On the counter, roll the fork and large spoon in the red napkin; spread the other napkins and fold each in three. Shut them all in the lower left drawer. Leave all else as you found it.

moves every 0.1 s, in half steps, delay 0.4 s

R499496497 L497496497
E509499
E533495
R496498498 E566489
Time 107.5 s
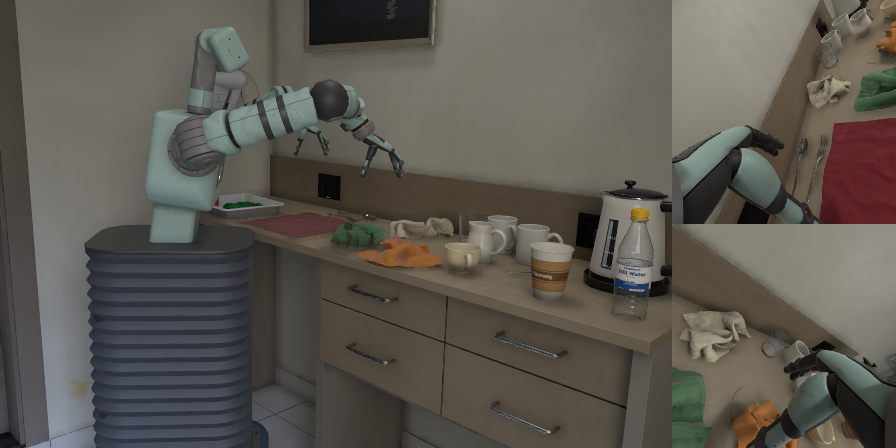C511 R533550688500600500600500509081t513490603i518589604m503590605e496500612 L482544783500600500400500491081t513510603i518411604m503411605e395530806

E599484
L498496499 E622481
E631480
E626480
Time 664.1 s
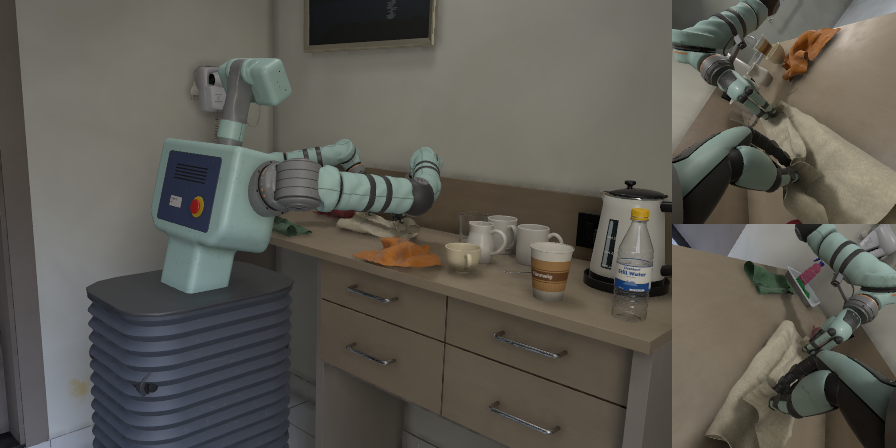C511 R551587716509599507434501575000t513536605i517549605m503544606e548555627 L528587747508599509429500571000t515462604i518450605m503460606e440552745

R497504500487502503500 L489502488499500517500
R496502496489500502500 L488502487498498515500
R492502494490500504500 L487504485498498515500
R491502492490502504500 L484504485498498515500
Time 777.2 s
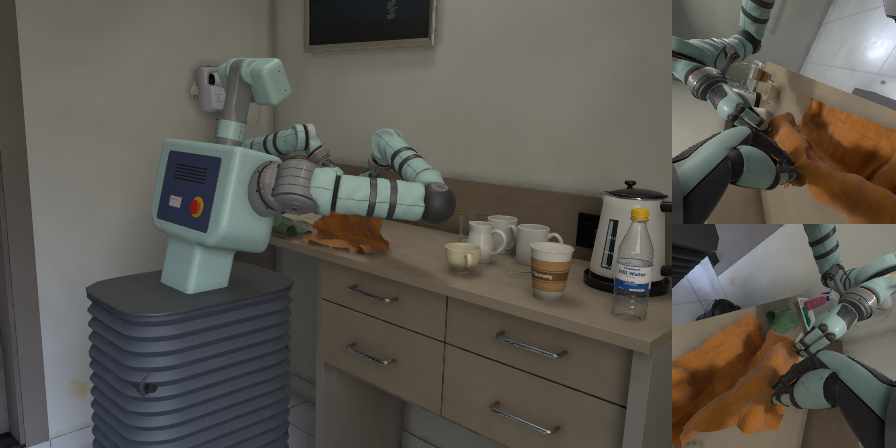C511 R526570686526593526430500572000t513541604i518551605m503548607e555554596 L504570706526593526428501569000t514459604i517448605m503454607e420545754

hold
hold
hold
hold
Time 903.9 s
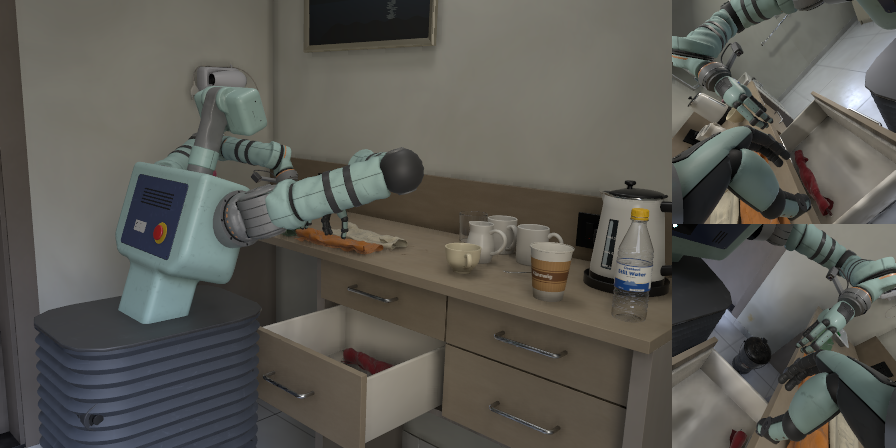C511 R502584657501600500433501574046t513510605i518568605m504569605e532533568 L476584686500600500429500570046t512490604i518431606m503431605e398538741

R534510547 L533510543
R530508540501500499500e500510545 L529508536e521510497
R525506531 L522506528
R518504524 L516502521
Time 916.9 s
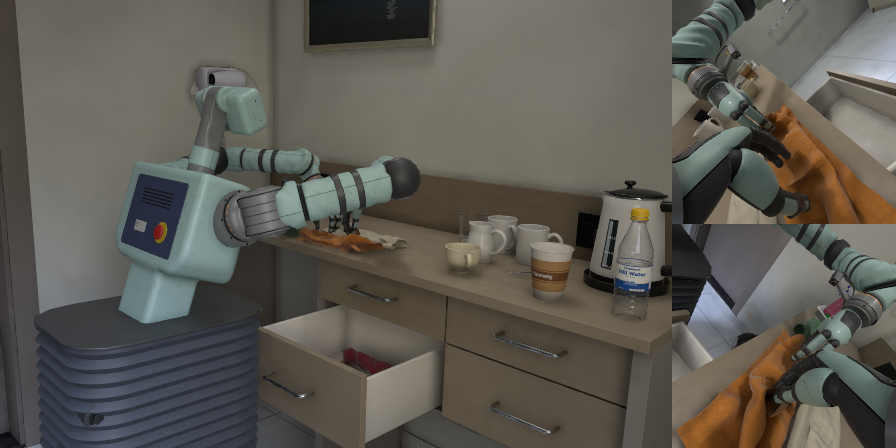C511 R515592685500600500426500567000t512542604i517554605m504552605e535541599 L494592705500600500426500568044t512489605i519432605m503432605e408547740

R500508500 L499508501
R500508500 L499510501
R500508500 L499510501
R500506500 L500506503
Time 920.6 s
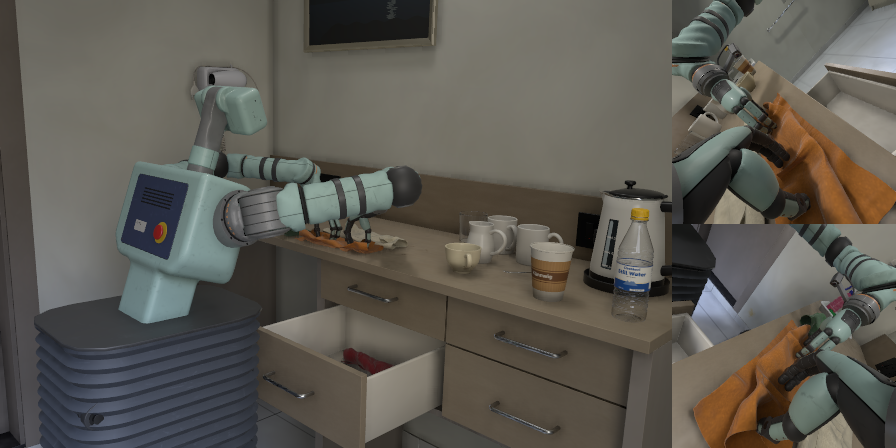C511 R518598684500600500426500567044t513511604i518568605m504568605e536545598 L495598708500600500426500568044t512489604i517433606m503433605e408551741

R503498497 Li501500500m500499500
Lt500500499i501499499
R502496496
R502496496 Lt501500499
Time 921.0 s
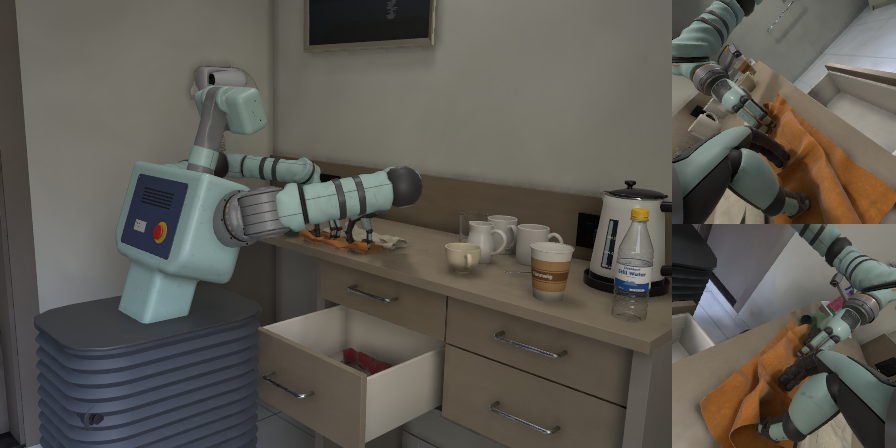C511 R519598684500600500426500567044t513511604i518568605m504568605e536545597 L495598708500600500426500567043t512489605i517433606m503433605e408551741

R502498496
hold
hold
Lt500500501i500500501
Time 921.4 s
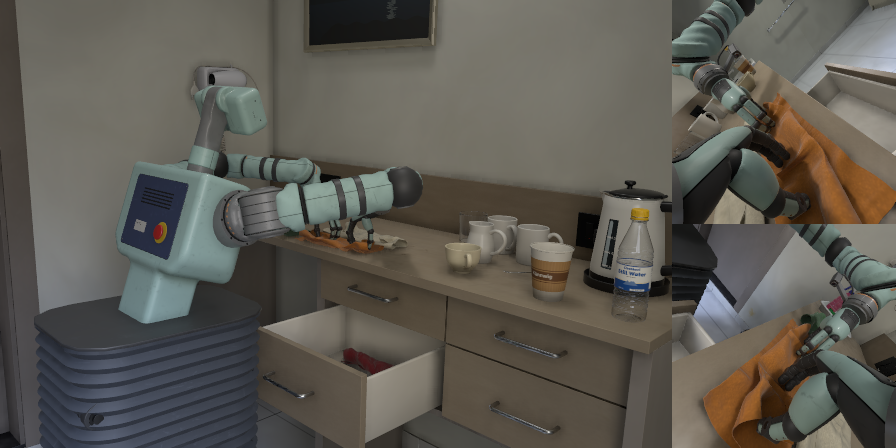C511 R520598683500600500426500567045t513511604i518568605m504568605e536545597 L495599708500600500426500567044t513489604i518432605m503433605e408551741

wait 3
R497498497
L495500497i499500500
R493498493 L492500494t499500500
R488500489 L489500491
R482500486500502500500m499499500e500496494 L484500488
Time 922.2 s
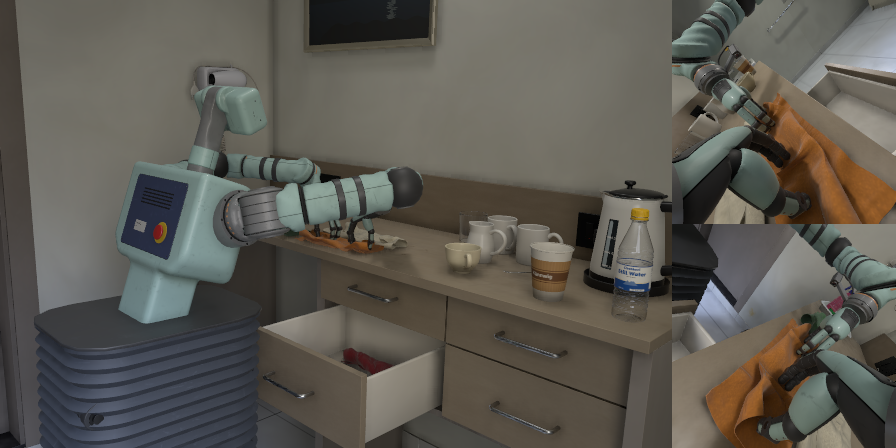C511 R520598683500600500426500567045t513511604i518568605m504568605e537546597 L495599708500600500426500568044t513489605i518432606m503432605e408551741

R481498485e499490493 L481502488500502500500
R481498485500502500500 L482500486i501501499
R481498485 L482500486499502501500t501501499
R480498483500502500500 L482500486500504503500
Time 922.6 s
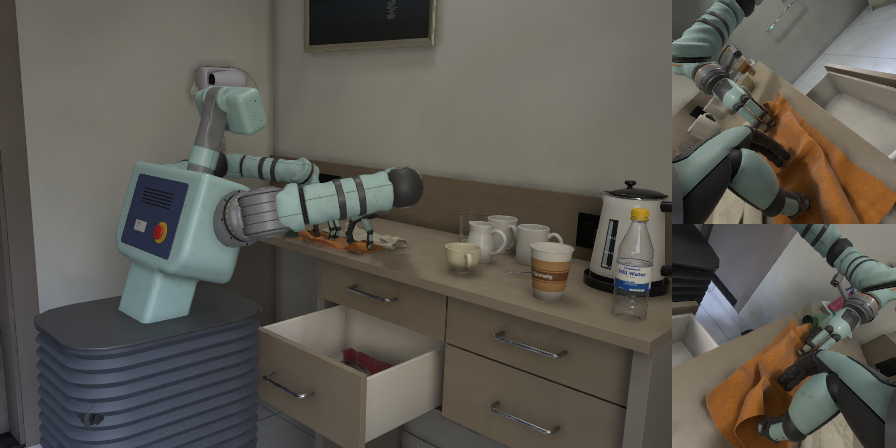C511 R519599682500600500426500567044t513511604i518568605m504568605e537545595 L494599707500600500426500567044t512489605i517432606m503432605e407551741

R478498485m501500500 L482500486t502501500
R481498485 L482500486500502500500i500500501m500501501e491496502
R481498485499502501500 L481500488t501500501
R480498486 L481500488500502500500
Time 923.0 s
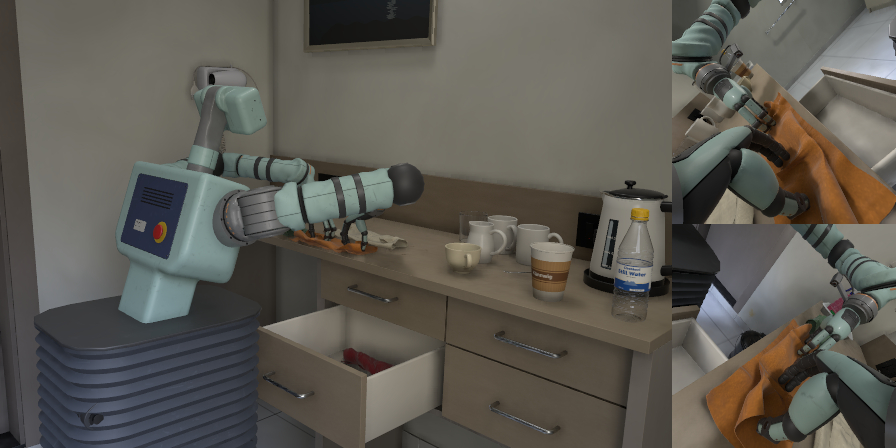C511 R515599679500600501427500569044t513511604i517568605m503568605e537543592 L490599704500600500427501568044t512489604i518433605m503432605e405550742

R480498486500502500500 L481500485t500499500
R481498485 L482502486501502501500i500499500
R482498486500502500500m500500501 L484502488501504501500m501500500
R488498489 L486502491
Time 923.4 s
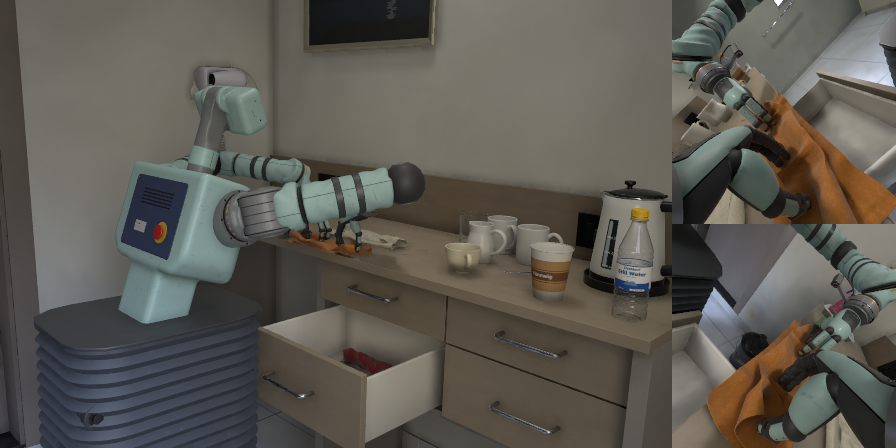C511 R511599675500600500428500570044t513511604i517568605m504568605e537542589 L487599702500600500428500569045t513490604i518433605m503432605e402549742

R492498494 L491502492
R495500497
Li500500499
hold
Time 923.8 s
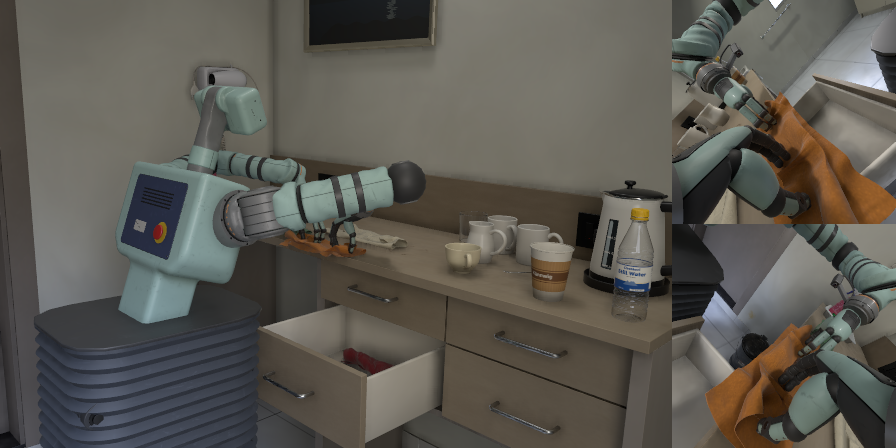C511 R507599673500600501429500571044t513511604i517568605m504568605e537541587 L484599699501600500429500571043t513489604i518433606m503433606e400548743

hold
R499500499499500499500
hold
R497500497 L496500498i500500501m499500500
R496500496 L495500497
R496500496m500501500 L493500495
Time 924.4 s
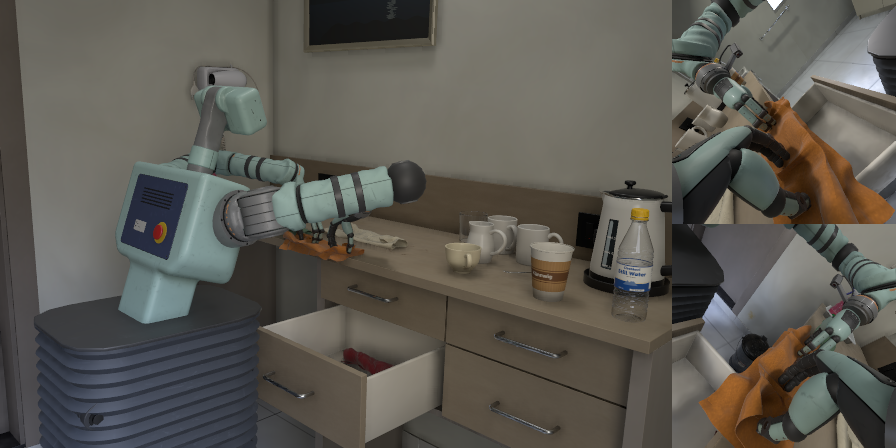C511 R506599672500600501430499571044t513511604i517568605m503567606e537541586 L483599698501600500430500571043t513489604i518433605m504433605e400548743

R495500494 L493500495t500501500
R493500495 L495500494
R495500497 L495500494m501500500
R496498496 L495500497
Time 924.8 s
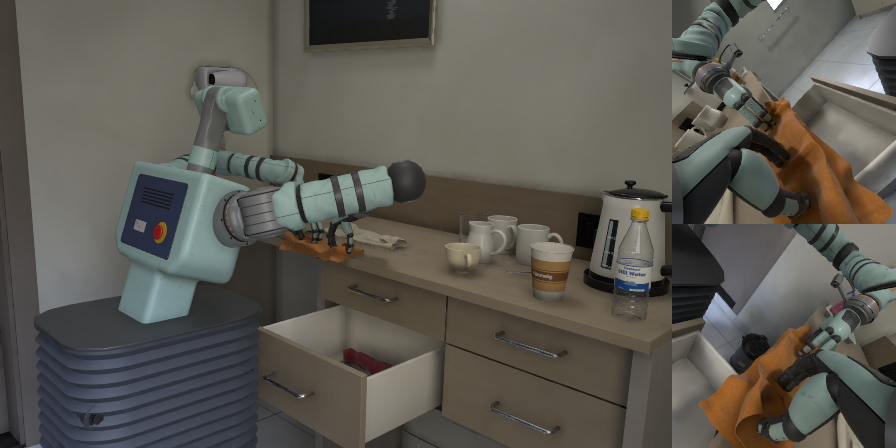C511 R506599671500600501430500571044t513511604i517568605m503567606e537541586 L482599698500600500430500571043t513489604i518433605m503432605e400548743

R497498497
L497500497
hold
Rm500499500
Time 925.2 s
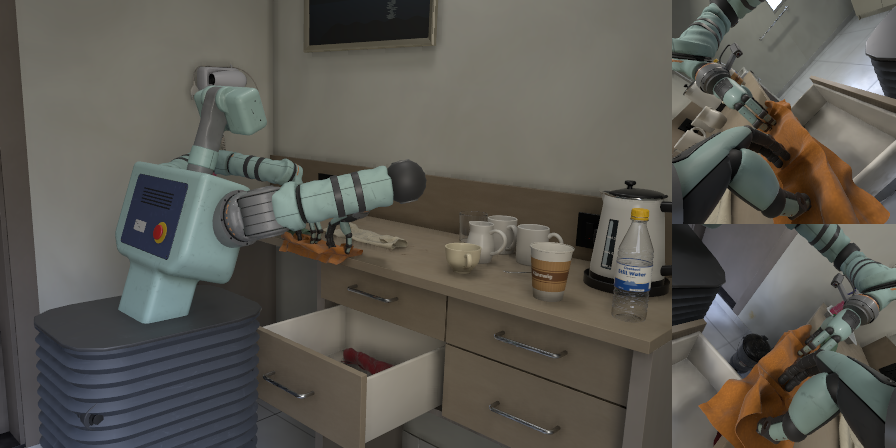C511 R505599671501600501430500571044t513511604i517568605m503568605e537541585 L482599697500600500430500571044t513489604i518433606m503432605e399548743

hold
R499496499 L497498497t500500501
R499492499 L497494497m500500501
R499486499 L499486499t500499500i500500499
R497478500 L499478499
R499474499 L496474498
R497474497 L494474500i500500501m500500499
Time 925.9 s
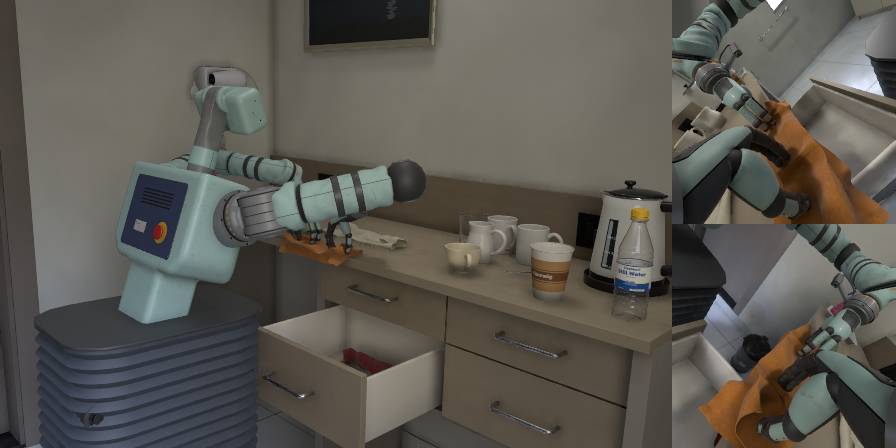C511 R505598671501600500430500571044t513511604i517568605m503567605e536541585 L481599697500600500430500571044t513489604i518433606m504432605e399548743

R499472496501506501500e497488494 L493474501499494499500i500500501
R500472494503518503500e495484483 L490472504497484497500
R499470493505524503500e493482477 L487470506496478496500
R500468492505526503500 L481468506495478494500
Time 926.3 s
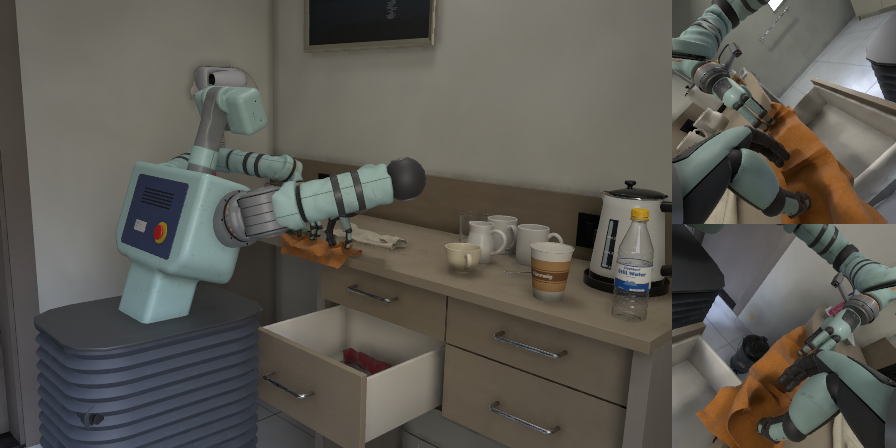C511 R505594671501600500430500571044t513511604i517568605m503567605e536539585 L481594697500600500430500571043t513488605i518433605m504432606e399545743

R500472492505526503500 L481470506495476494500
R500470492505526503500 L484468509496476496500
R500474492504522504500 L485474508497480497500
R500480494503516503500 L489480502497486497500e480484499
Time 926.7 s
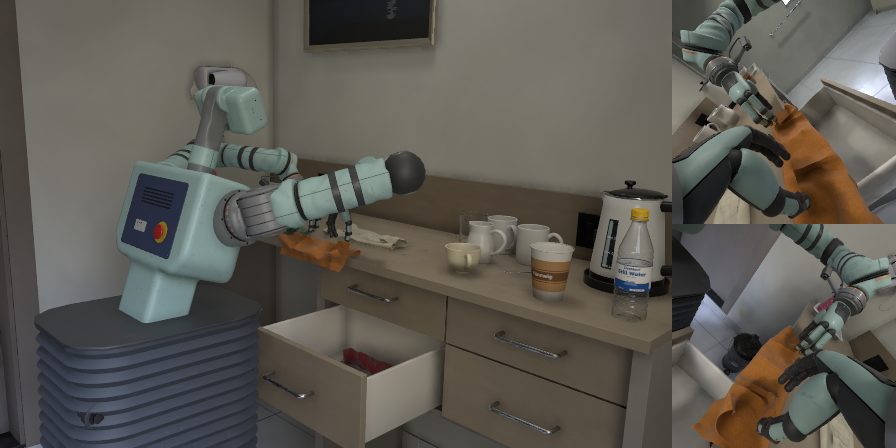C511 R505589670499600503438497578044t513511604i517568605m503567605e535535581 L479589698502600499423503564043t513488605i518433606m504432605e394542743

R499488496501510501500 L493488501499492499500
hold
R499496499
hold
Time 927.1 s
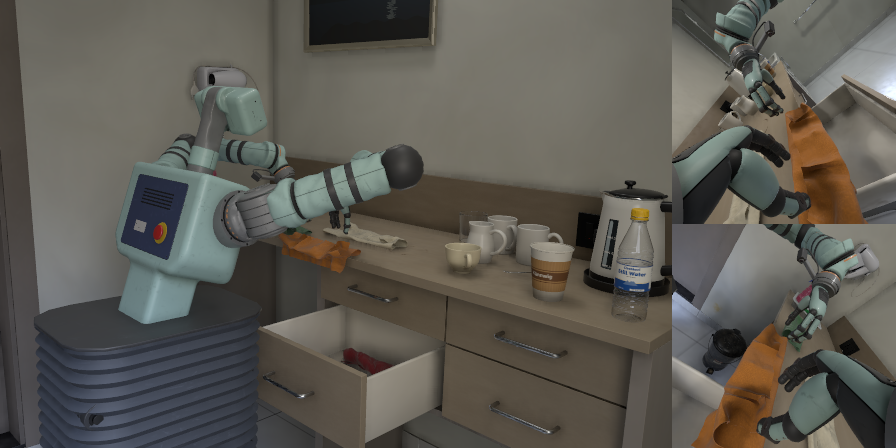C511 R505583668497600507454493589044t513511604i517568605m503567605e533532574 L476583700507600496413508549043t513488605i518433606m504432605e386539743

hold
hold
R497490497501500499500e504508499 L497490497501500499500
R496474498e507514499 L496472496e500508500
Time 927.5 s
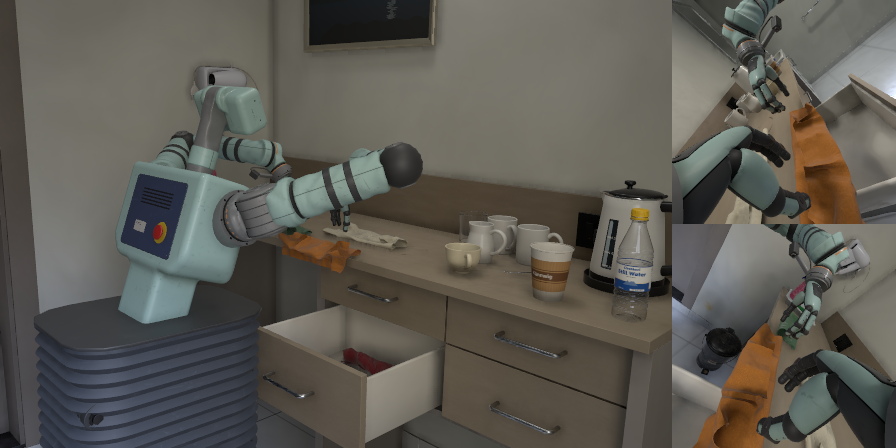C511 R505582668497600508458492591044t513511604i517568605m503567605e533531573 L475582700507600496412508546043t513488605i518433606m504432605e385537742

R496456496501500499500e506508500 L496454496501500499500e500506500
R496448496e501498501 L496448498e500492494
R497448497e500494506 L496448498e500484492
R500456500e498496507 L499456499e503486492
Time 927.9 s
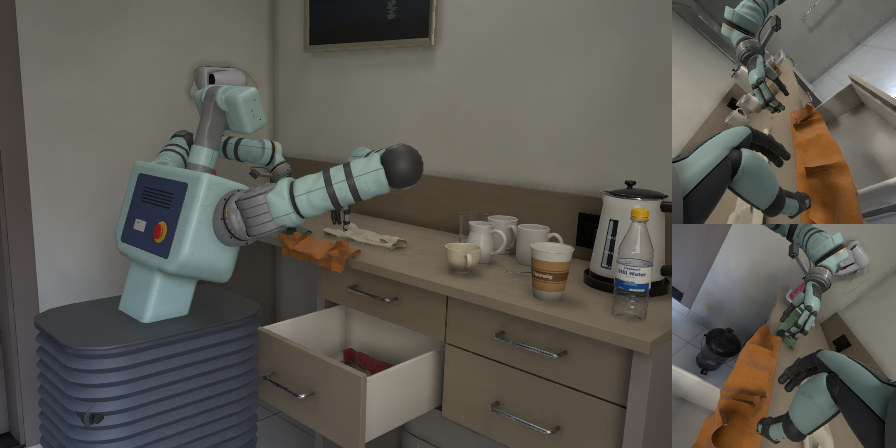C511 R505579668497600508458491590044t513511604i517568605m503567605e533532572 L475579700508600496412509546043t513488605i518433606m504432605e384537742

R503470503e497500508 L501470501e503490492
R503488503499500501500e500514508 L503488503499500501500e506504495
R500500503e502522509 L503500503e507514499
hold
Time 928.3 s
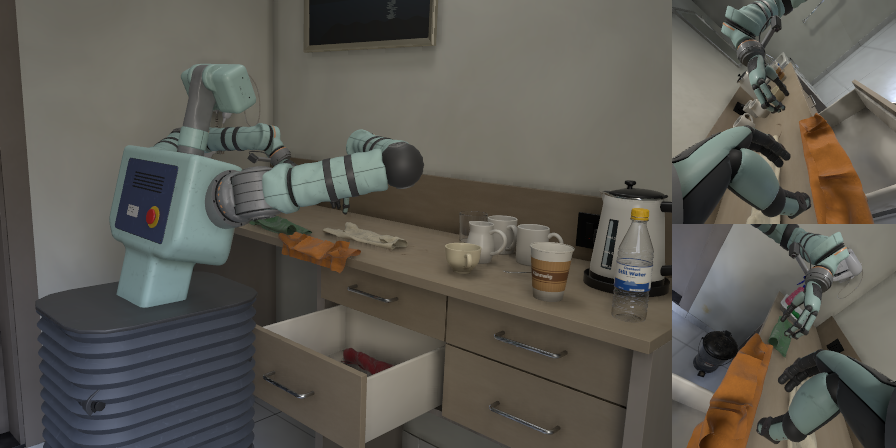C511 R505569667498600509458491590044t513511604i517568605m503567605e533531572 L475569700508600497412509546043t513488605i518433606m504432605e384534741

R499496499
hold
L496494496
Rt500495500i500505500m500506500 L497496497500498500500t500506500i500494500m500495500
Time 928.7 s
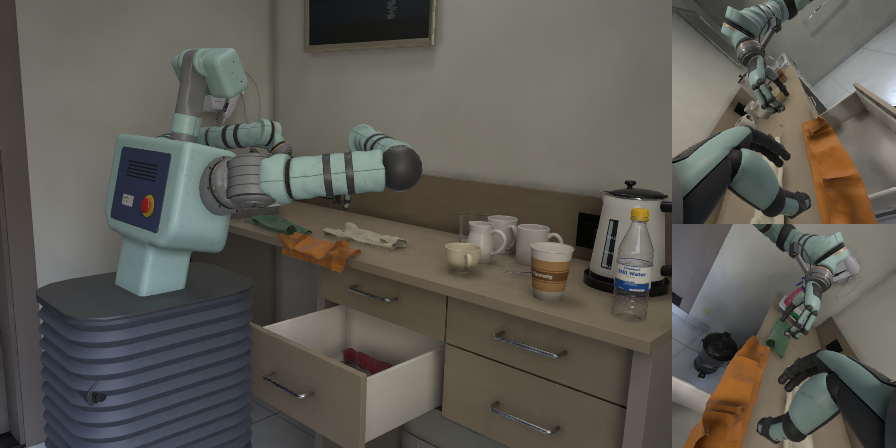C511 R505567668497600508458492591044t513511604i517568605m503567605e533533573 L475567701507600496412509546043t513488605i518433606m504432605e384535740

R500498500501502501500t500489500i500511500m500512500 L499498499499496499500t500511500i500489500m500489500
R500498503504506502500t500484500i500516500m500517500 L500498500499494496500t500516500i500484500m500484500
R500498503507510502500t500486500i500512501m500514500 L501498501498492494500t500515499i500489500m500486500
R500500503508514503500 L501500501496488493500t500510499i500491499
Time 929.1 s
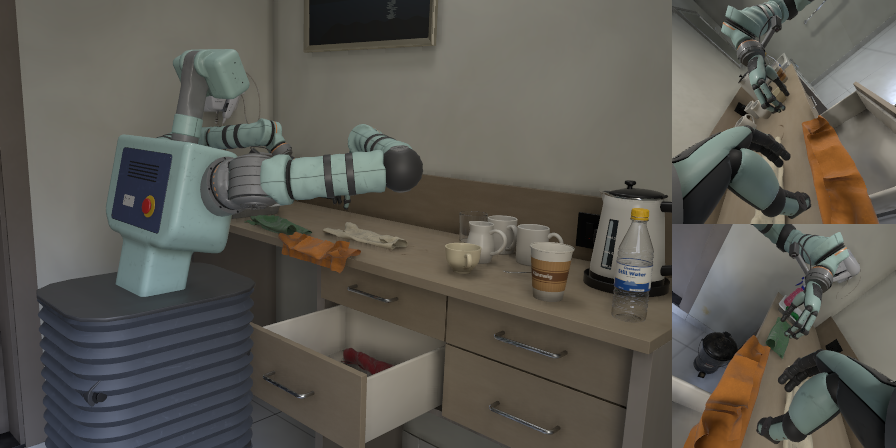C511 R505567668497600508458492590044t513511604i517568605m503567605e533533573 L475567700508600496412509546043t513489605i518433606m504432605e384534740

R500502503510516505500i500503500 L501502501496484490500
R502504506511520503500 L503502503495480488500
R504504507514524504500 L504504507494478487500
R504504507515526505500 L505506506494476484500
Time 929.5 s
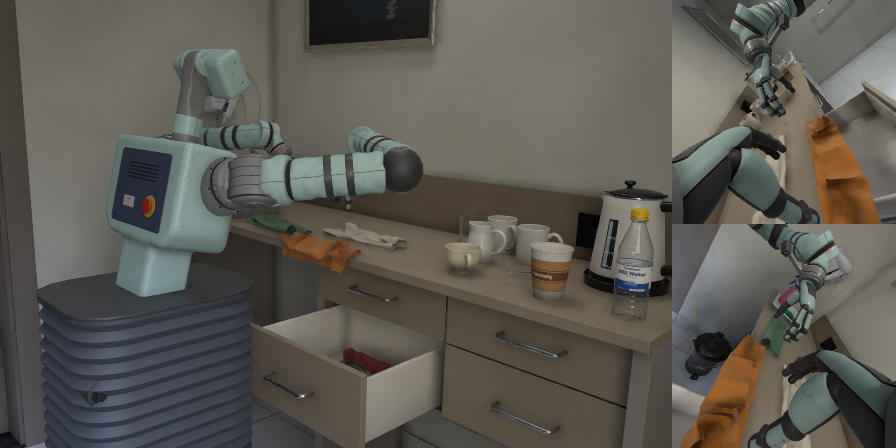C511 R506567669495599513465487593078t512494604i518584606m503585605e533533571 L476567701512599494409513539077t513506604i518416606m504415605e382535740

R502504506517526507500 L504506504494474484500
R501506507517526507500 L504504504492474485500
R501506507515528505500 L505504506492476485500
R502506509515528505500 L505506506494476484500
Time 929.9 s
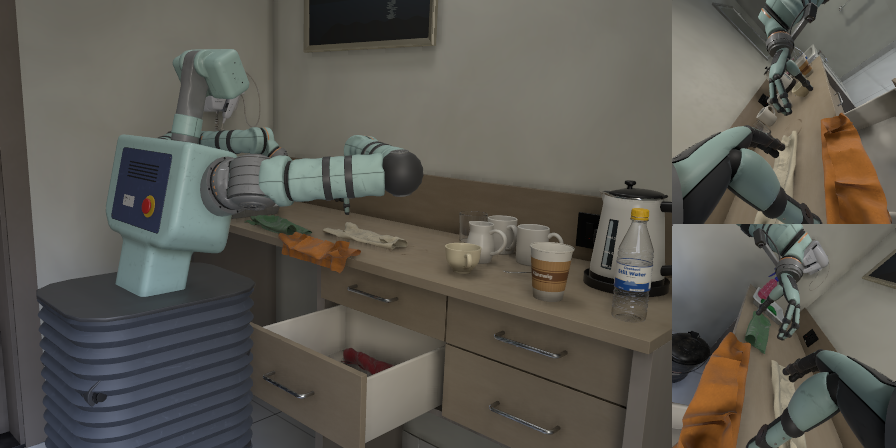C511 R507569671495597523483476596080t512493604i518586605m503586605e532535568 L478569702523597493406524523081t513508604i518414605m504414605e378537740

R502504509517526507500 L504506504494474484500
R501504507517526507500 L505506503494474484500
R501506507517526507500 L505506503494474484500
R500508506517526504500 L503506500495474483500
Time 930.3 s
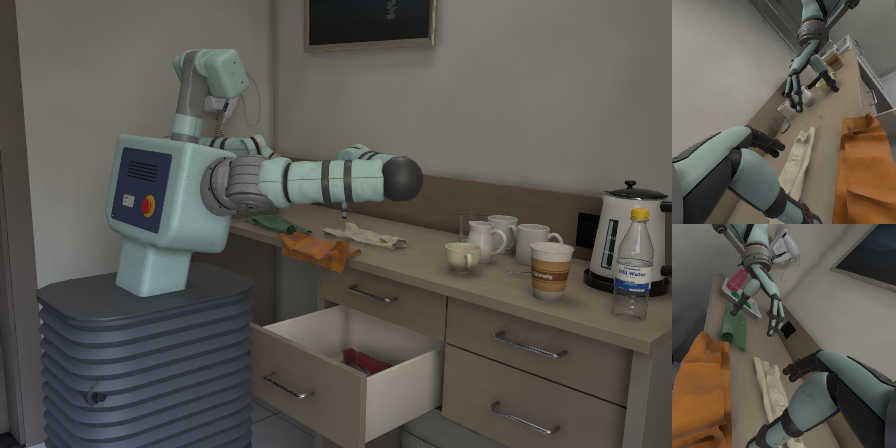C511 R508571673497593536504465593080t512493604i518586605m503586605e532539566 L480571704535593493407536503081t513508604i518414605m504414605e376542740

R496508504517526498500 L500508497500476482500
R492510499519526494500 L496510493504476483500
R489510497519524491500 L495510488507476483500
R488510495518524490500 L494510487510476481500
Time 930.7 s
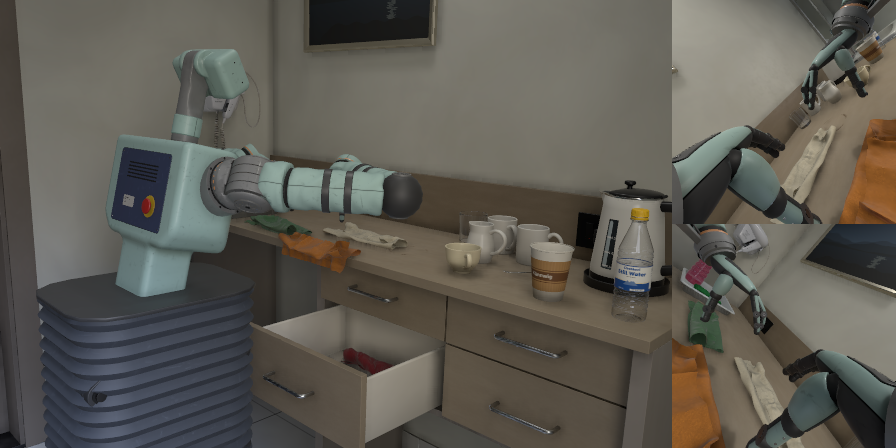C511 R508572675500588547524454586080t512493604i518586605m503586605e532548566 L481572705548588497413546483081t513508604i518414605m504414605e376552740

R485512495518524490500 L494512487510476481500
R485512495518524490500e480568526 L494512487510476481500
R486510496518524490500e476568527 L494512487510476481500
R486512496518524490500e470572527 L495512486508476479500
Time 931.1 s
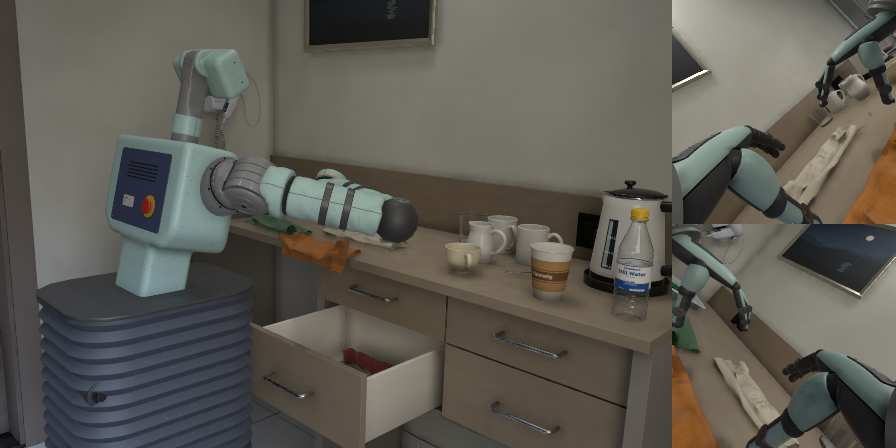C511 R507575676515580558536441572080t512493604i518586605m503586605e530562570 L481575703558580511425559470081t513508604i518414605m504414605e379565737

R486512496519524488500e464570526 L497512487507476481500
R486514494518522490500e465562521 L494514487508478482500
R484516491515518492500e465552512 L488516484508482485500
R480520486510512494500e470540502 L484520482506488489500
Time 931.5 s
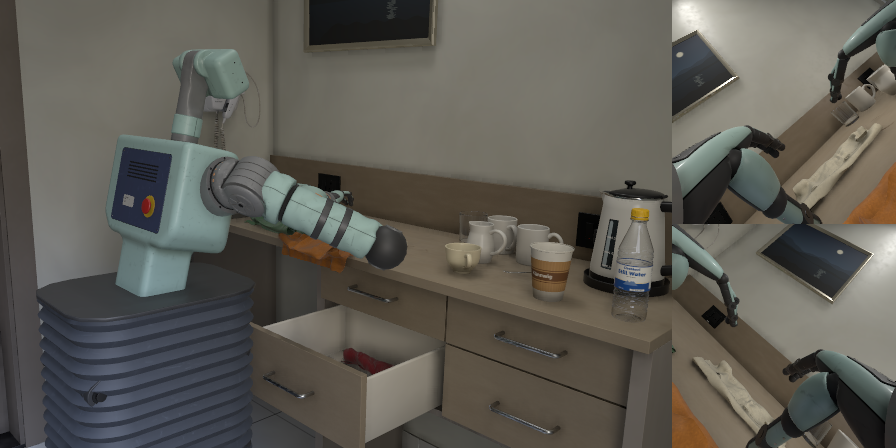C511 R505578675532570564543429556080t512493604i518586605m503586605e525578575 L480578701567570527441571462081t513508604i518414605m504414605e383581730

R476524482506506495500e479526492 L480524478
R476528479 L477526477503498497500
R476528479500500497500 L476526479e484512491
R477528480 L479528479e483510493
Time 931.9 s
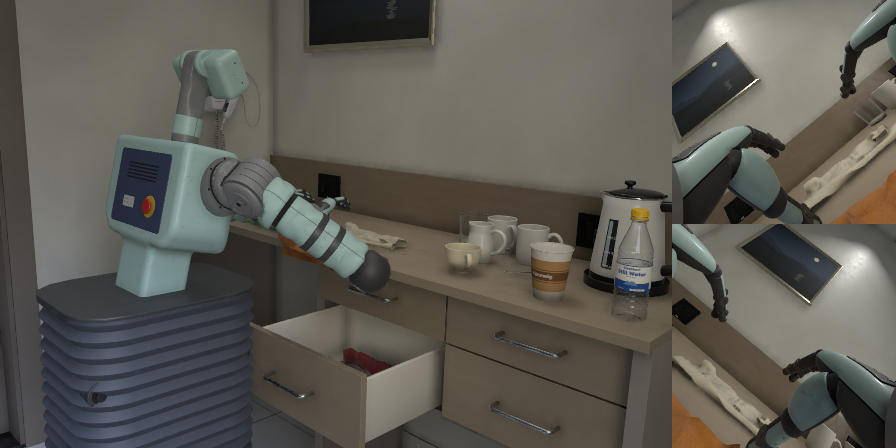C511 R502581673545560566545421542080t512493604i518586605m503586605e517590578 L478582699569560540455579458081t513508604i518414605m504414605e385592722

R481528482 L481530482e485510492
R485528486498500504500 L485528486499500501500
R491528492495500507500 L491528492496500504500
R495526497494500505500 L495526494494500508500
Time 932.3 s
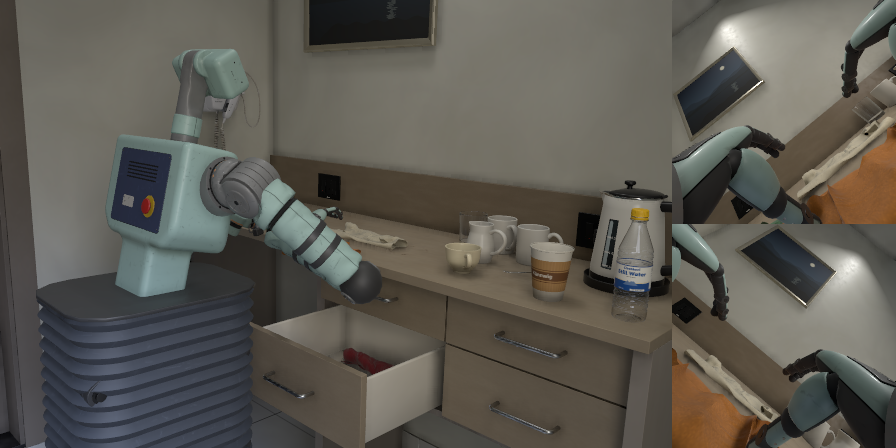C511 R497588669547559566544420540080t513493604i518586605m503586605e514594574 L473588694570559541457580459081t513508604i518414605m504414605e381596719

R497524497494500505500 L496524496494500508500
R497520497494500505500 L496518498496500504500
R497514497496500504500e501498499 L496514498496500504500
R497508497 L497510497
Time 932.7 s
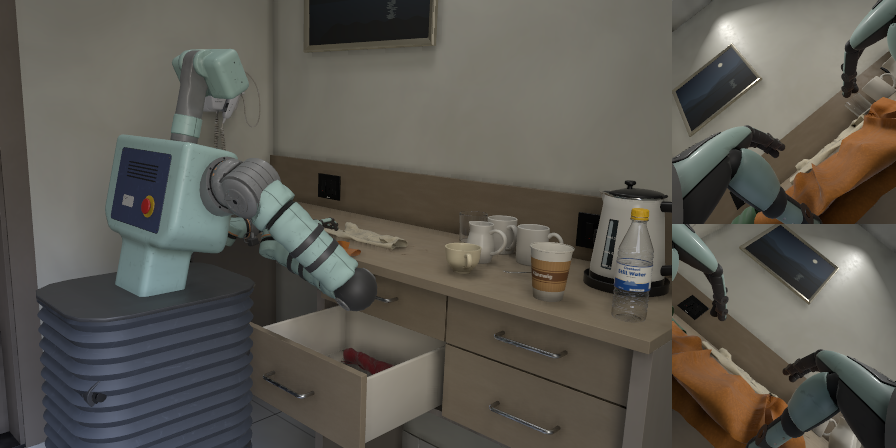C511 R495595667545562564546422542080t513493604i518586605m503586605e511597571 L471595692568562539454578457081t513508604i518414605m504414605e378598717

R497504497499500501500 L499506499499500501500
R497502500
hold
hold
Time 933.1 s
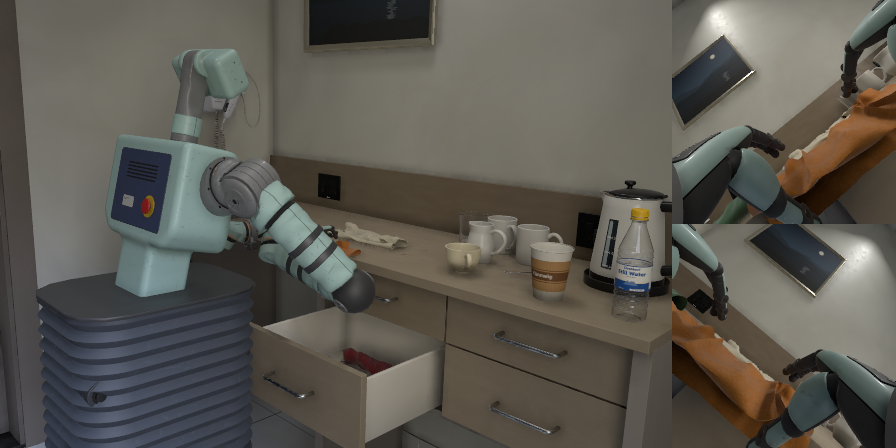C511 R494599666543565562549425545080t513493604i518586605m503586605e511597571 L471599692566565538452575455081t513508604i518414605m504414605e377599716

hold
R499498499t500497499i500503499m500504500 L499500499t500503499i500497499m500496500
R501502499501500499500 L500502500503500497500
R504508502504500496500t500497499i500503499 L503506503506500495500
R504510504507500493500 L505510503507502493500
